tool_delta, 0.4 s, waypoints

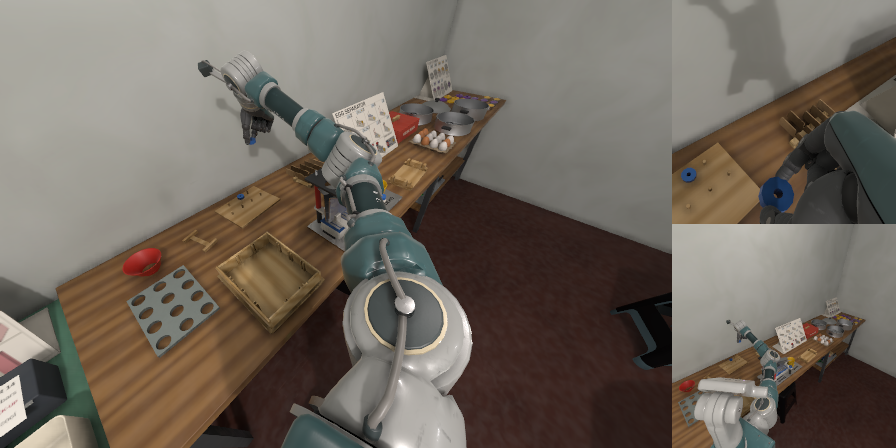R -268 312 689, -34 94 -3, 17 10 98, 13, tips 15 27 124, 15 64 125, 7 45 62, -10 42 56, -22 42 51. Base. Head -65 45. Camera 627, 0 71 70, 100 0 0

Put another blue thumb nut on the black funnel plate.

R340489447496508545487t501514496i502487496m500500500r500500500l501500500 B500500500
